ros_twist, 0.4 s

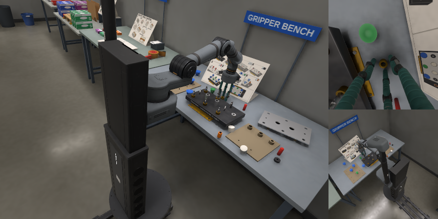R 706 25 14, 0 0 -100, 86 51 0, 46. Base. Camera -408 -629 748, 53 61 -59, 79 -60 8

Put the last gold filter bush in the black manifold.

twist: {linear: {x: 0.000, y: 0.000, z: 0.000}, angular: {x: 0.00, y: 0.01, z: 0.00}}
gripper: {position: 0.019}
cmd_vel: {linear: {x: 0.000, y: 0.000}, angular: {z: 0.000}}
